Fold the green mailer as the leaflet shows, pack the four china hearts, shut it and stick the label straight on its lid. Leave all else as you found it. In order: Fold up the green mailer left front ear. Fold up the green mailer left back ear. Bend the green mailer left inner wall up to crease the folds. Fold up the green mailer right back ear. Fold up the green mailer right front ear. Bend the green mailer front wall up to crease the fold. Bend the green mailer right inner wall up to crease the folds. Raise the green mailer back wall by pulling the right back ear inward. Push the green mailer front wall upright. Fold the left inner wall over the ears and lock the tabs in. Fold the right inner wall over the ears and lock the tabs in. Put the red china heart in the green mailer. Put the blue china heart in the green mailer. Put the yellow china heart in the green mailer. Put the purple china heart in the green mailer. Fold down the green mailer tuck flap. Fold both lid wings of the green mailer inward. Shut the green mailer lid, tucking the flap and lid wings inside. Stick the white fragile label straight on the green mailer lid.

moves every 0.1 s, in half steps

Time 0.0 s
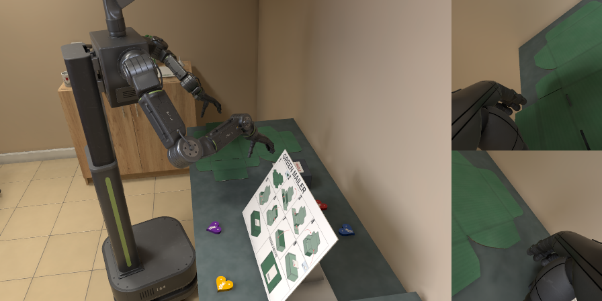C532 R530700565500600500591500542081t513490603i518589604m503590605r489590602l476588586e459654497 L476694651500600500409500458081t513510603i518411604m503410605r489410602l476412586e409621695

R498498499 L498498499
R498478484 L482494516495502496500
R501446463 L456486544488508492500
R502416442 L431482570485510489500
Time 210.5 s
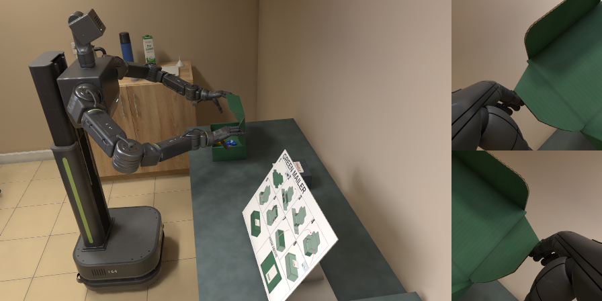C532 R503688573566570527565429526081t512489603i515588604m503590606r490590602l476588586e410658500 L497688661569571483431571517081t513511603i515411604m503411605r489410602l477413586e393661719

R455504537486490502500i507501500 L461506456514512504500i506500500
R462504540481488503500e514478502 L468504455515514505500i506501500e513480501
R467504538479486504500e519472506 L474502455519516506500
R472504538476482505500i502499500e523466508 L479502460523516508500i503500500
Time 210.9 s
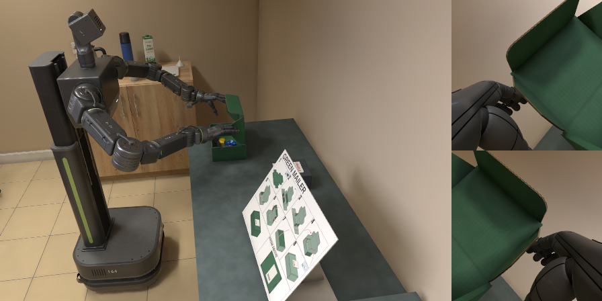C532 R496689579563574524564433536081t512489603i521590604m503590606r490590602l476588586e411655500 L491689653566573484431567527081t513511603i520411604m503411605r489410602l477413586e394658719

R477502531478484505500 L482502468523516508500i501500500
R484500521485488504500i501498500 L486502478
Ri500499500 Li501500500
Li500499500
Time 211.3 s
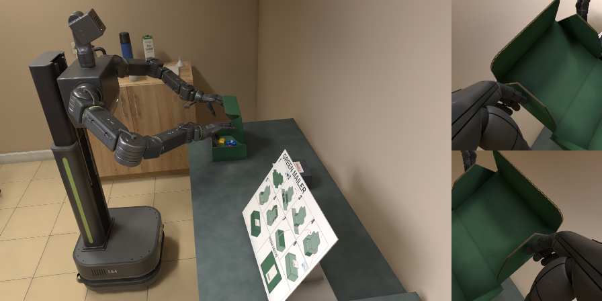C532 R493690583560577521563438547081t512489603i520588604m503590606r490590602l476588586e413651501 L488690649563577487431562538081t513511603i520412604m503411605r489410602l477413586e396654719

Ri500499501 L499498497
Ri500497501 Li500499499
R499500497t500502501i499493503m500498500r500498500l500499501 L500498500t500497501i500504501m500502500r501501500l500501501
R505500480t500507501i499489501m500493499r500493500l500495503 L500498520t500491501i499511501m500508500r501507500l500505503
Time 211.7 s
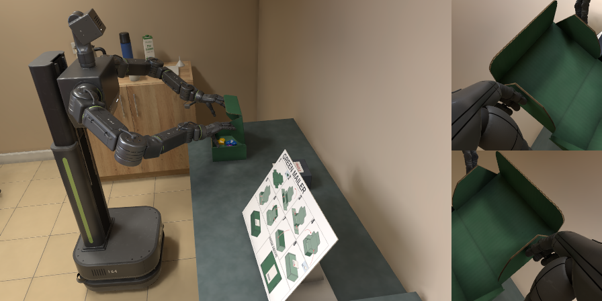C532 R493690583560577521563438547081t512490603i518584605m503589606r490590602l476587586e413651501 L488690649562577487431562538081t513510603i518412604m503411605r489410602l477413586e397654719

R509500456t500512501i499488500m500488499r500488500l500491504 L502500545t500487501i500516501m500513500r500512500l500509504
R507498431t500512501m500488500r500488500l500491504 L497500571i500513500m500513500r500511500l500509504
R503496416i500493499m500487500r500488500l500492503 L491500584i500506500m500512500r500511500l500508503
R506484428512502503500t500504499i500497500m500489500r500490500l500491502 L499514574489502504500t500497499i500505500m500505500r500511500l500509502
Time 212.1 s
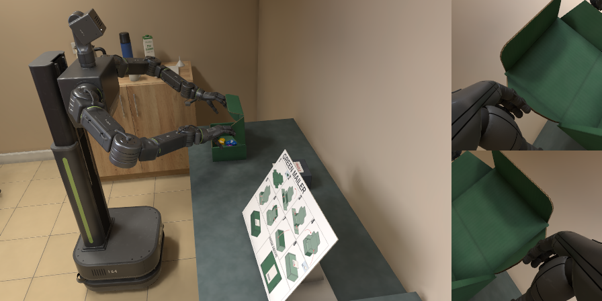C532 R494690574560577521563438547057t513503606i517571605m503575605r490575602l477577591e409650496 L488690658562577487431562538056t513496606i518428605m503426605r490424602l477423591e392653723

R517466453525506507500t500503498i500496500m500495500r500495500 L520536553475504511500t500496498i500504500m500505500r500504500l500507501
R530456478539504511500t500507499m500497500r500496500 L543548535463504518500t500498500i500501500m500501500r500504500
R538456489544498513500t500504500i500495500m500498500r500498500 L557550526458506525500t500495500i500504500m500503500
R540462494545488516500t500501500i500499500m500499500r500499500 L564534524459508528500t500497500i500501500
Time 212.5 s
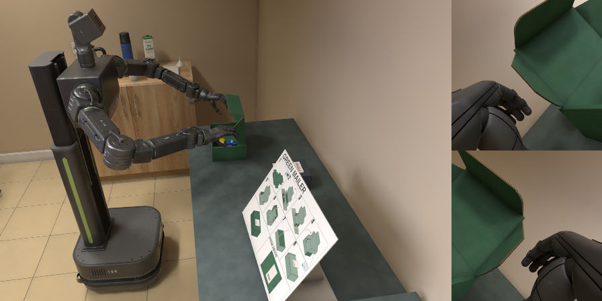C532 R498684569556576534567435535046t513509604i517567605m503568605r490568602l477570592e406650494 L493696665555579473427561530050t513493605i518432605m503430605r490431602l477430592e391657722

R540466494542480519500t500502500 L568514524462510531500t500496500m500502500
R541474501536476523500i500502500 L570488521466512535500t500495500i500502500m500502500
R543480506532474527500 L572464515471510540500t500499500i500499500m500501500
R546486514524476535500 L567442506477508542500t499500500i500499500
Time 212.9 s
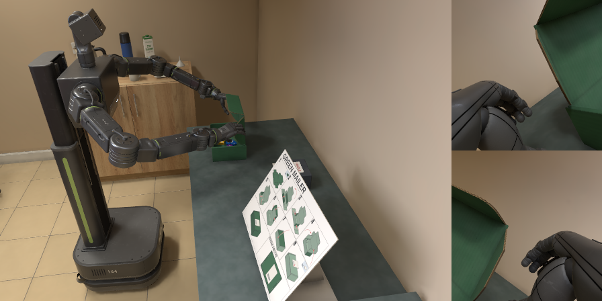C532 R505680569541572556571436530045t513510604i517567605m503568605r490568602l477570592e410649497 L504698667537580453418552523043t513488605i517434605m503433605r490432602l477430592e403649716

R546488519519480541500e568438555 L559428496480504544500e583402437
R545488522511486544500 L547420479482502545500e570410433
R541490525506492549500 L534422465481498546500
R539490526502498549500 L520428450479494546500
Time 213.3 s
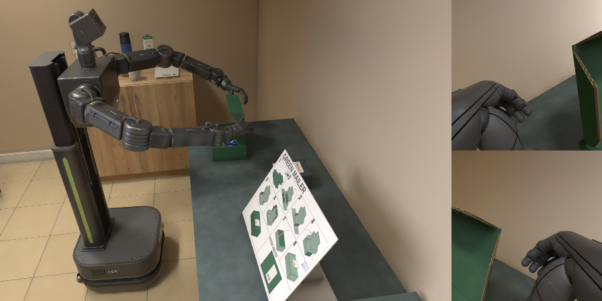C532 R512679573517573566582452532045t513510604i517568605m503568605r490568602l477570592e421638506 L513686665515580443407532520044t512489605i518432605m503433605r490432602l477430592e416634706

R538490528499504550500 L511436441478492543500
R537490530497508549500 L504454451483492532500
R534490531498510548500
R524492524497510536500 L496490489
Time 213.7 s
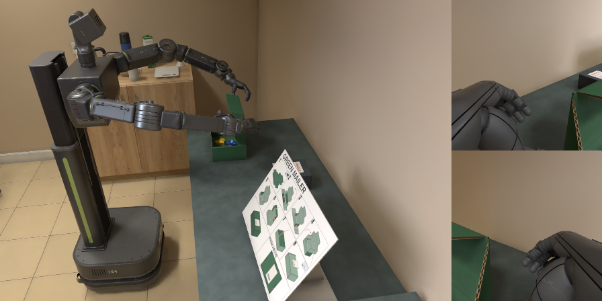C532 R517678578497575566593478530045t513510604i517568605m503568605r490568602l477570592e430629520 L514677656502576435402514514044t512489605i518432605m503433605r490432602l477430592e420626699

L497496497499500502500
R502496505 L496498498
hold
hold
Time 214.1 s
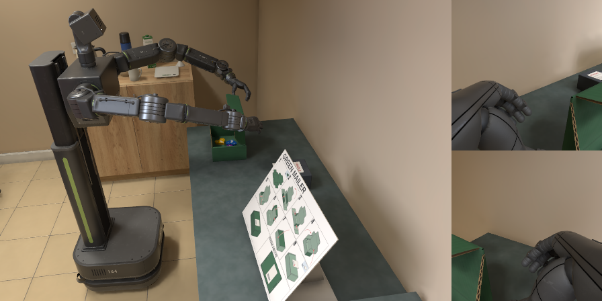C532 R519677579492576565595487527045t513510604i517568605m503568605r490568602l477570592e432627525 L514677656501576435402514514044t512489605i518432605m503433605r490432602l477430592e420625698

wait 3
R496498500 L496498500
hold
R496498500
hold
hold
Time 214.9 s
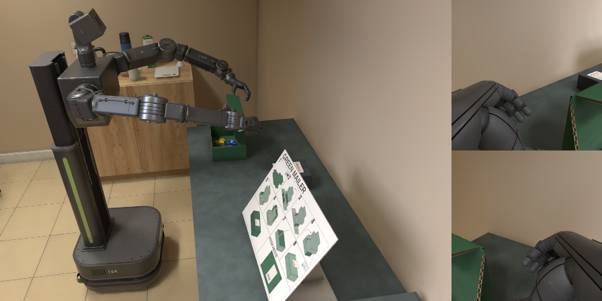C532 R519677580492576565595486527045t513510604i517568605m503568605r490568602l477570592e432627525 L514677656501576435402514514044t512489605i518432605m503433605r490432602l477430592e420625698

R482500511502500496500 L481502483499500497500
R467504525501498494500 L466504467501500494500
R460506535 L461506456
R464506536 L467506457
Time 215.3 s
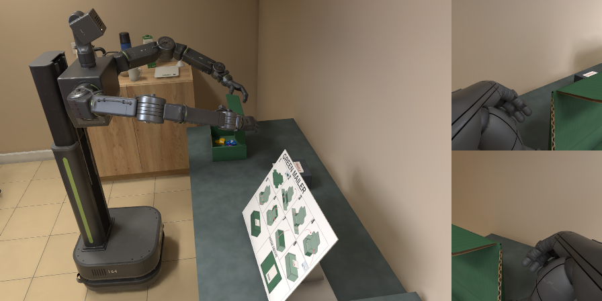C532 R515678583494576565595484528045t512510604i517568605m503568605r490568602l477570592e430626522 L510678651503576435402516514044t512489605i518432605m503433605r490432602l477430592e418624701

R473506536 L478508461499500497500
R480510535 L488510464t501500500
R485510537t501501500 L491510465
R484510535501500498500 L490508465t502500500
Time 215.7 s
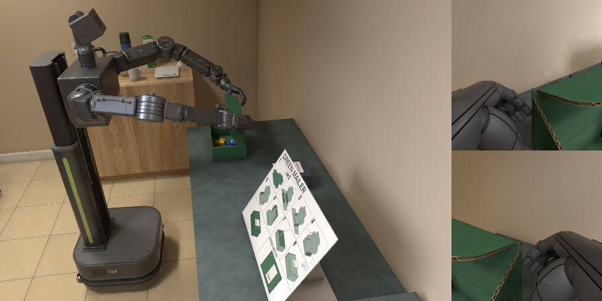C532 R512680589494576565595484528045t512511604i517568605m503568605r490568602l477570592e430625522 L508680646504576435402517514044t511489605i518432605m503433605r490432602l477430592e418624701

R473512525501500487500 L477512472500500489500
R457516513502500477500 L462516478502500477500t502499500
R450520504503500469500 L453518488501500468500
R450518499503500464500t502500500 L451518491501500463500t503499500
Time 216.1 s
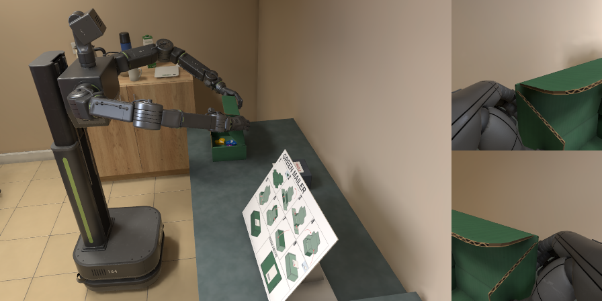C532 R506683592503575566592472528044t511511604i517568605m503568605r490568602l477570592e428628517 L503683642513575435405528514044t512489604i518432605m503433605r490432602l477430592e415628706

R455520497504500462500 L454520495501500463500t503500500
R460522497504500462500 L458524496502500461500
R462526496504500462500t503500501 L461526498502500461500i500501500
R464530497504500462500 L463528499502500461500
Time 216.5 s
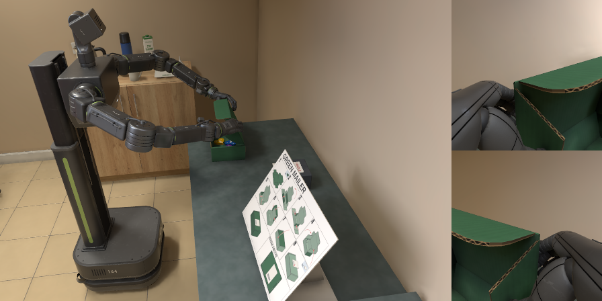C532 R500686591519572567584453528044t512512605i517569605m503568605r490568602l477570592e421643508 L497686642528572436413548515044t513488604i518431605m503433605r490432602l477430592e407643714

R466532498504500462500i501498500 L468530499501500463500t502501500i500502500
R469534497506500463500t502499500 L468534499501500463500
R473536497506502463500 L472536498501498463500i500503500
R476538496505502465500 L476538500502498466500t502501500
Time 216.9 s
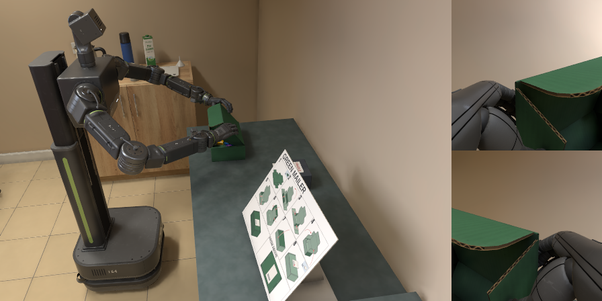C532 R496691591533565568572436527044t513511605i518568606m503568605r490568602l477570592e412663506 L492691641543565437425564516044t513489604i518432605m503433605r490432602l477430592e397663715

R483530494503502475500i500498499 L483530503503498475500
Ri499498499 L489520504
hold
Ri499498500
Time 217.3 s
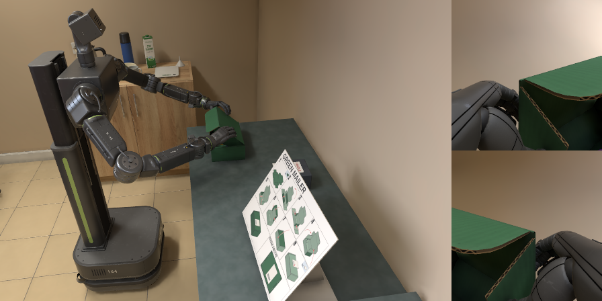C532 R495694590539562569566430526044t513511605i518568605m503568605r490568602l477570592e405675508 L491694642548562438431570516044t513489604i518432605m503433605r490432602l477430592e391675711

L498502499498500499500i500503500
hold
hold
Lt501500501
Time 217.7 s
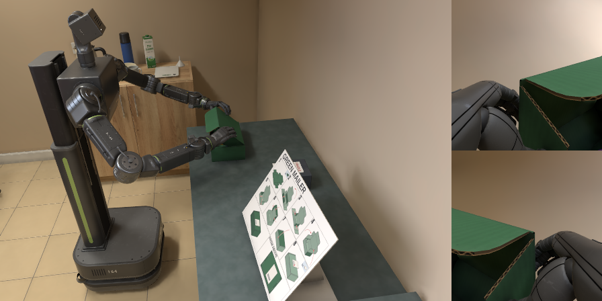C532 R495694590539562569566430526045t513510605i517567605m503568605r490568602l477570592e405675509 L491694642548562438431570516044t513490604i518432605m503433605r490432602l477430592e391676711

R499494493t501494500i500505501m500506500r500506500l500506500 L502504501
R500482480t501490500i500509501m500508500r500508500l500507499 L507512508501498503500
R502458472t501490499i500508500 L512518512500498504500t500499500
R501430470t502492499 L515522516499498506500
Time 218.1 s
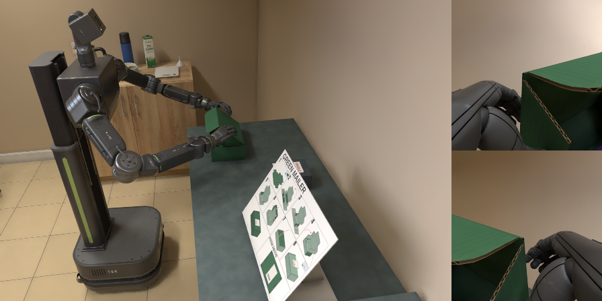C532 R495690588539562569566430526062t513501604i517576606m503575605r490576602l477577591e405673507 L492696643548562438430569515045t513490605i518431605m503432605r490432602l477430592e391676710

R494404480498506504500 L513522515
R480390491499518513500t499501500 Li499504500
R468392512496528524500t499504501i500499500 Li499505500
R460406535490532531500e551320488
